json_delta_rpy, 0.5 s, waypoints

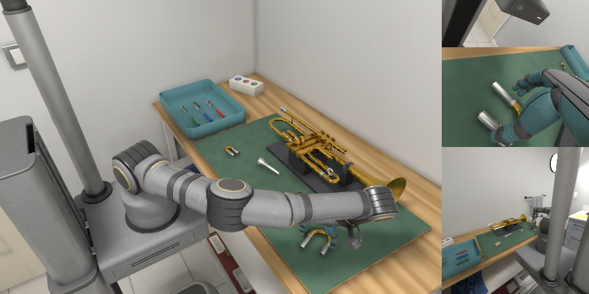R 410 -259 39, 0 1 -100, -37 93 1, 67, tips 12 1 104, 19 81 106, 6 79 105. Base. Camera -11 -626 747, 33 73 -60, 88 -47 -8

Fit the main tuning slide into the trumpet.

{"arm": {"position": {"x": -1.4, "y": -0.7, "z": -15.6}, "rotation": {"roll": 0.0, "pitch": 0.0, "yaw": -0.2}, "grip": 0.56, "thumb": {"thumb_x": 1.0, "thumb_y": 2.8, "thumb_z": 0.0}, "index": {"index_x": 0.7, "index_y": -9.0, "index_z": -0.3}, "middle": {"middle_x": -1.0, "middle_y": -3.2, "middle_z": 0.0}}, "base": {"forward": 0.0, "left": -0.1, "turn_left": 0.0}}
